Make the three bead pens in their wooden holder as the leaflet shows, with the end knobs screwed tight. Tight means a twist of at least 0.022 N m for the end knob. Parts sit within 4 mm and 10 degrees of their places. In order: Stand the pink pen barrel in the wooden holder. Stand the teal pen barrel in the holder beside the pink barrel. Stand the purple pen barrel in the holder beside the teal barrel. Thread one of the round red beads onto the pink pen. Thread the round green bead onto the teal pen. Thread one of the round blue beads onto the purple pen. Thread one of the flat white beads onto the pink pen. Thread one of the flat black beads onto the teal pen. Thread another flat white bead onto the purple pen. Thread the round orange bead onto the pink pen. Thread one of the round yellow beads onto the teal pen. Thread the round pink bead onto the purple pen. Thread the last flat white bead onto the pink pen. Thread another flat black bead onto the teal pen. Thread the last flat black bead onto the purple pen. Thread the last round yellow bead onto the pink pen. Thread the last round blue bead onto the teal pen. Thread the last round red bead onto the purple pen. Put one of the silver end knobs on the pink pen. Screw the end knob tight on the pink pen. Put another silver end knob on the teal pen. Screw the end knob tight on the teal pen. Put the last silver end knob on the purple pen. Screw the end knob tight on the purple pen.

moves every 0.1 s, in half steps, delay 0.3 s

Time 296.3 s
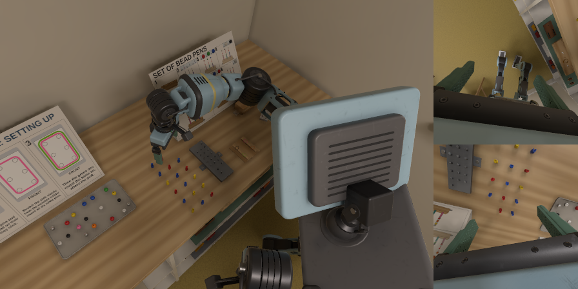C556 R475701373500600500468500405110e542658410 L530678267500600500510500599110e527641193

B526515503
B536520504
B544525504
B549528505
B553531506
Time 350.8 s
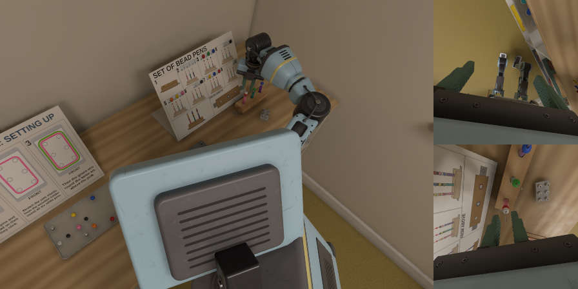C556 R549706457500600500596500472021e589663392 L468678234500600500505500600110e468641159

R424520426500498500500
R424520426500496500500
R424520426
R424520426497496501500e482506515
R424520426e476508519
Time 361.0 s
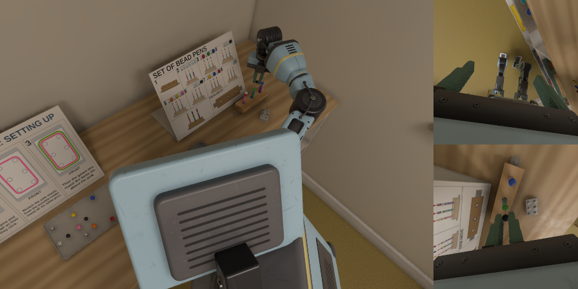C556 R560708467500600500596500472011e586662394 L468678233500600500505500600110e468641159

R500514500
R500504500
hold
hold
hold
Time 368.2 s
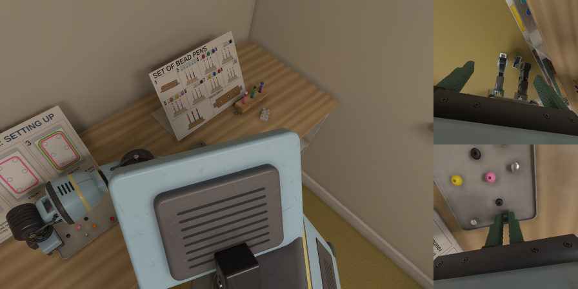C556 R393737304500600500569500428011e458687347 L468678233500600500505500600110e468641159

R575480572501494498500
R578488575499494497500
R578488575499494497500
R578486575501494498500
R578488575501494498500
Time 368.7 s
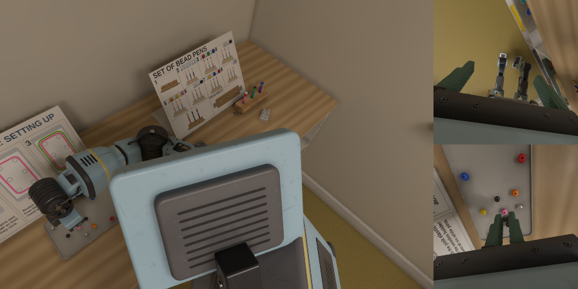C556 R409727319499600500573501432012e465684367 L468678234500600500505500600110e468641159

R580488576501494498500
R578488575501494498500
R578488575499492497500
R578486575499492497500
R579486578501494498500
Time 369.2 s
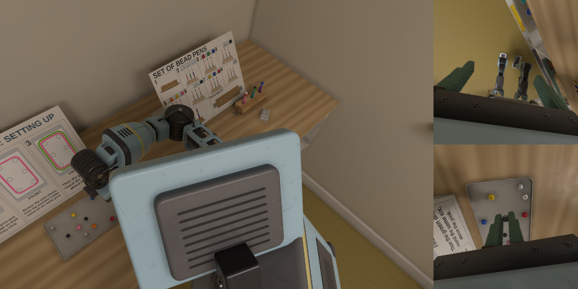C556 R432723342499600500577501437011e488684394 L468678234500600500505500600110e468641159

R577486577501494498500
R578488575500494500500
R578488575500494500500
R578486575501494498500
R576486574501494498500
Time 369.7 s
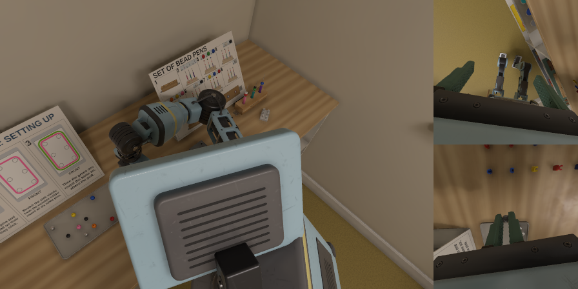C556 R453719363499600500581501442011e515679408 L468678234500600500505500600110e468641159

R576486574500494500500
R577486573498494499500
R576486574500494500500e610476487
R578488575501494498500e604484480
R576486574501494498500e595486475
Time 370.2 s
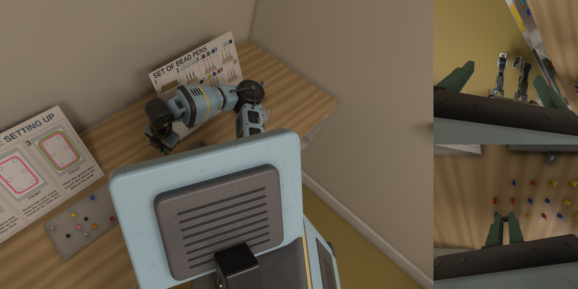C556 R472716381499600500584501446011e541673411 L468678234500600500505500600110e468641159

R576486574501494498500e588486471
R576486574500494500500e581486466
R578486575500492500500e573492466
R579488573501492498500e564498467
R577488573501494498500
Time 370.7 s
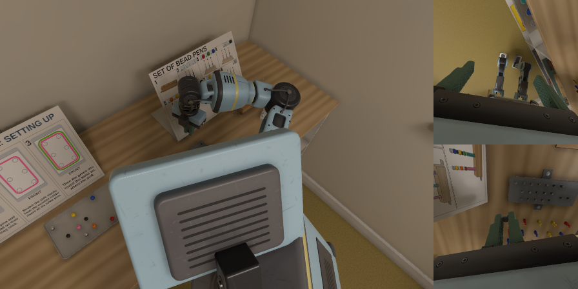C556 R493712402500600500587500451011e568667405 L468678234500600500505500600110e468641159

R576486574500494500500
R576486574500494500500
R576488574503494499500e530504479
R576488574503494499500
R576486574500494500500
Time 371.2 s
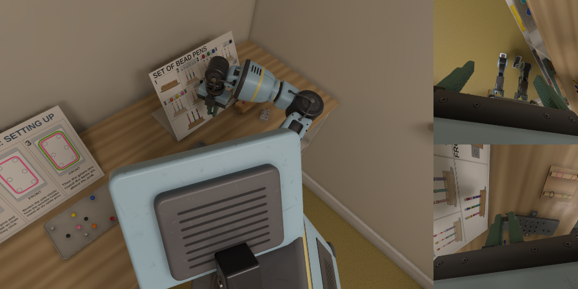C556 R514708423499600499590500457011e585666396 L468678233500600500505500600110e468641159

R579486573500494500500
R577486573503492499500e505474491
R576486574503492499500e497472497
R575484576503494499500e490484505
R575486576500494500500e480494514
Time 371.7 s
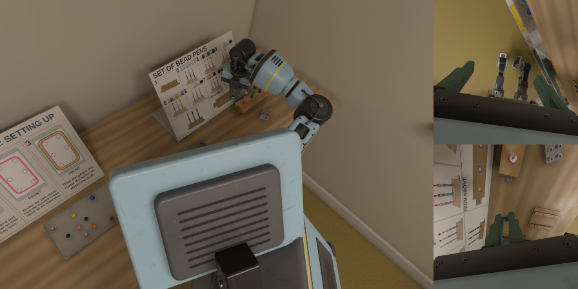C556 R535705443499600499593500463011e591665391 L468678234500600500505500600110e468641159

R576488574500494500500e475494519
R574488574503494499500e467494523
R568490567503494499500
R559494562501494498500
R541508546
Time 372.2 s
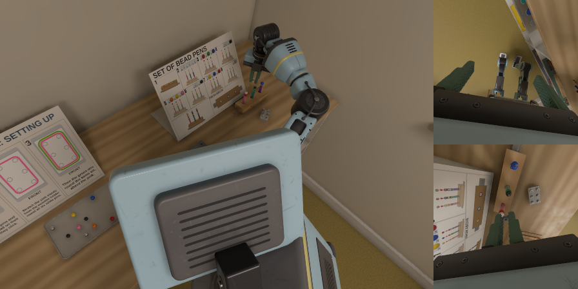C556 R559700466499600499595501469011e585661395 L468678234500600500505500600110e468641159

R523520527503498499500
R511516512503498499500
R503506503
hold
hold
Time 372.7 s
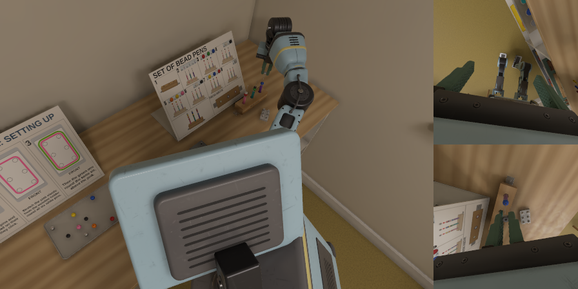C556 R569702476500600500596500472011e577661400 L468678234500600500505500600110e468641159

R499500504
R498502506
R499504504
R499504502
R500506500
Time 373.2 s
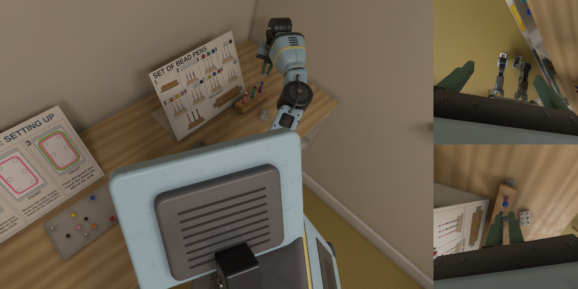C556 R569703476500600500596500472011e576661400 L468678233500600500505500600110e468641159

R498508499
R500508500
R500506500
R500504500
hold
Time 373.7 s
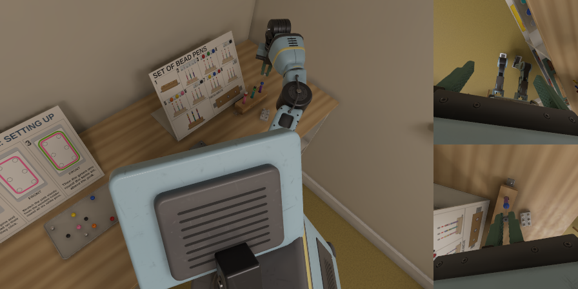C556 R569704477500600500596500472011e576662401 L468678234500600500505500600110e468641159

hold
R500514500
R500528500
R501538503
R501540503
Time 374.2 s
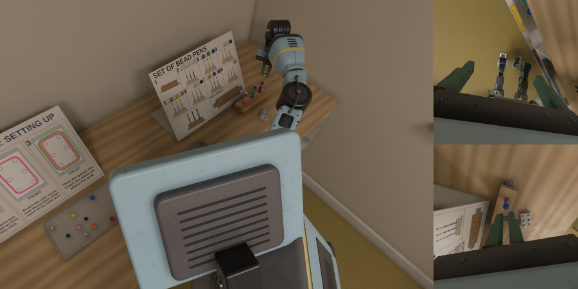C556 R569705477500600500596500472011e576662401 L468678233500600500505500600110e468641159

R502534501
R502524501500500500510
R500512500
R500504500
hold
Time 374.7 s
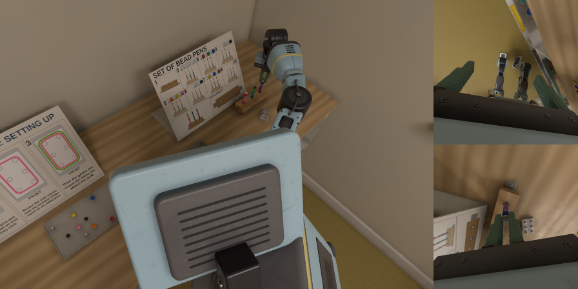C556 R569715477500600500596500472011e578666400 L468678234500600500505500600110e468641159

hold
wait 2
R500476500
R498450499
R491432490e496474499
R479430480e510476489
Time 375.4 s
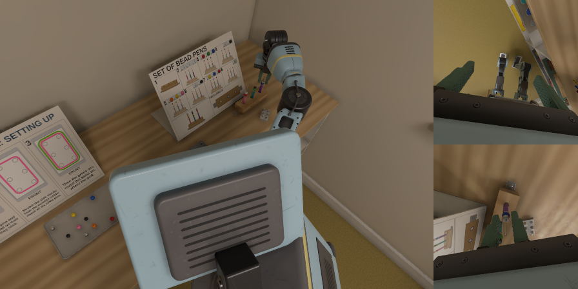C556 R569714477500600500596500472021e577666400 L468678234500600500505500600110e468641159

R464458462
R450490447
R440508435
R431514428
R425516422
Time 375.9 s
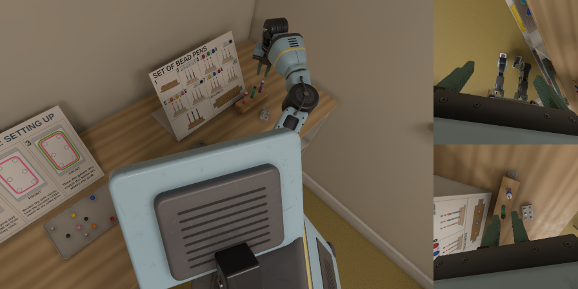C556 R563701471500600500596500472021e580661398 L468678233500600500505500600110e468641159

R423516421e525512481
R423516421e517512489
R423518421e508508494
R421518420e503506499
R421516421e497502503
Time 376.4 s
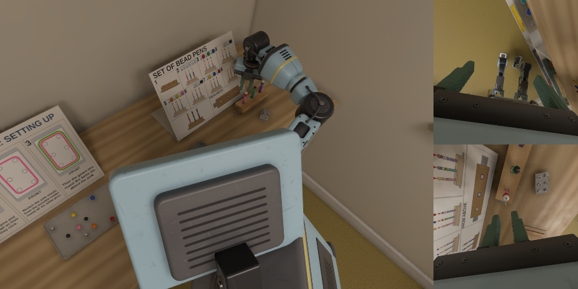C556 R544704451500600501596500472021e591662391 L468679233500600500505500600110e468641159

R421516421e488502511
R421516421e482506517
R421516421e474504521
R423516421e466502524
R423514421e461504529
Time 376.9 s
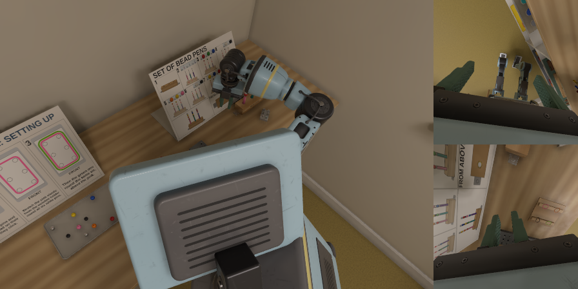C556 R523709429500600500596500472021e591663391 L468678233500600500505500600110e468641159

R423514421e449504533
R423516421e442504535
R423516423e430508538
R425514424500500500500e419514538
R425514422
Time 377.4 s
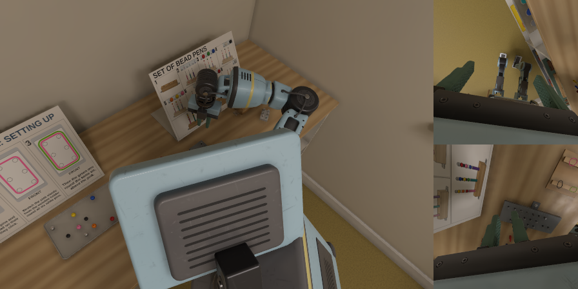C556 R502713407500600500596500472021e581664398 L468678234500600500505500600110e468641159

R425514422
R423516421
R423516423
R423514423
R425514422
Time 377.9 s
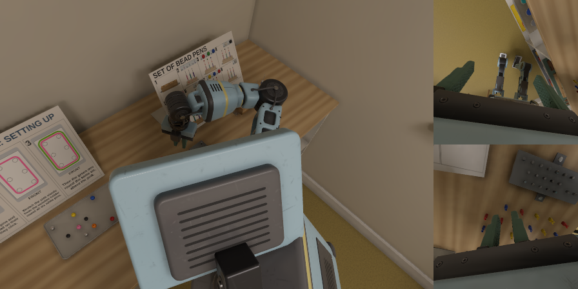C556 R480717383500600500596500472021e552669409 L468678233500600500505500600110e468641159

R425516422
R425516422
R423514421e385530472
R423514421e388524462
R425514424e393520453
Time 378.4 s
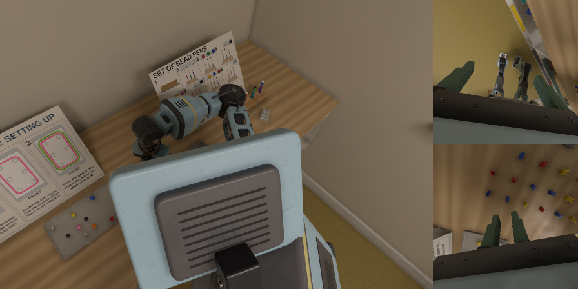C556 R459722362500600500596500472021e519680409 L468678234500600500505500600110e468641159

R425516422500500500503
R423514421
R425514422
R425514424
R426516426
